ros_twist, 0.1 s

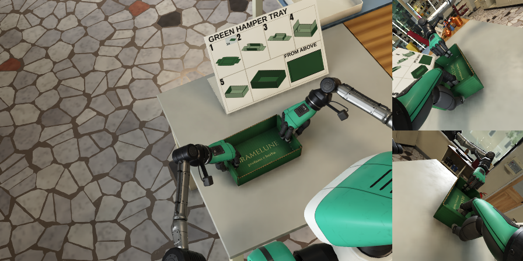R 562 -102 40, -1 18 -98, -9 98 18, 11, tips 16 37 122, 23 63 124, 6 63 124, -10 41 65, -21 39 59. L 547 131 36, 3 -16 -99, -9 98 -16, 11, tips 15 -31 125, 24 -57 126, 6 -58 125, -10 -40 62, -22 -39 59. Base. Camera -138 341 1327, 55 -10 -83, -35 -93 -12

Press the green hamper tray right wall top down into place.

right_twist: {linear: {x: 0.000, y: 0.004, z: -0.029}, angular: {x: -0.09, y: -0.02, z: 0.00}}
right_gripper: {position: 0.000}
right_thumb: {thumb_x: 0.008, thumb_y: 0.050, thumb_z: -0.031}
right_index: {index_x: -0.004, index_y: -0.033, index_z: -0.012}
right_middle: {middle_x: 0.000, middle_y: -0.029, middle_z: -0.017}
right_ring: {ring_x: 0.000, ring_y: 0.000, ring_z: -0.017}
right_little: {little_x: 0.003, little_y: 0.000, little_z: -0.014}
left_twist: {linear: {x: 0.000, y: 0.000, z: 0.000}, angular: {x: 0.00, y: 0.00, z: 0.00}}
left_gripper: {position: 0.010}
left_thumb: {thumb_x: -0.002, thumb_y: -0.007, thumb_z: -0.010}
left_index: {index_x: 0.000, index_y: 0.000, index_z: 0.000}
left_middle: {middle_x: 0.000, middle_y: 0.000, middle_z: 0.000}
left_ring: {ring_x: 0.000, ring_y: 0.000, ring_z: 0.000}
left_little: {little_x: 0.000, little_y: 0.000, little_z: 0.000}
cmd_vel: {linear: {x: 0.000, y: 0.000}, angular: {z: 0.00}}
